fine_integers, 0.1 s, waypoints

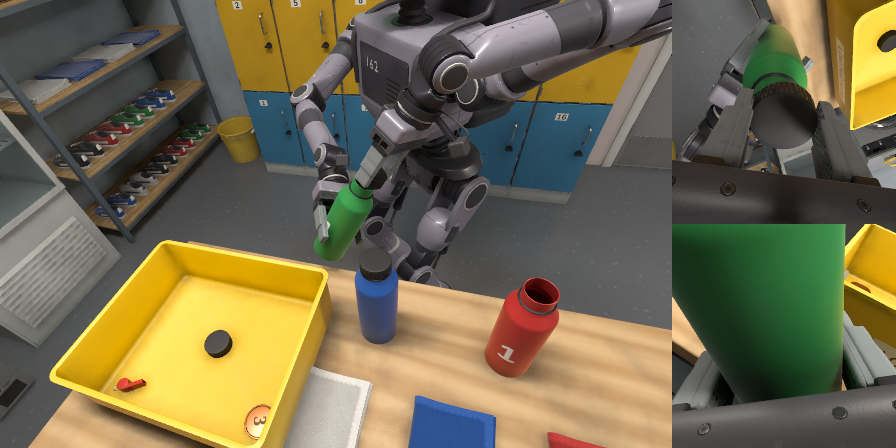R 453 319 108, 35 89 -29, 88 -22 42, 73. L 387 349 258, 42 -25 -87, 89 29 35, 48. Camera 644 783 645, -26 -66 -71, -88 46 -11
45299,31927,10793,-15129,-16284,-15433,7263,38730,34923,25834,16137,20747,821,4797

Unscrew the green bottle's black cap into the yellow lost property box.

45277,31931,10782,-15172,-16229,-15416,6271,39271,36499,25982,16987,19248,1569,3797
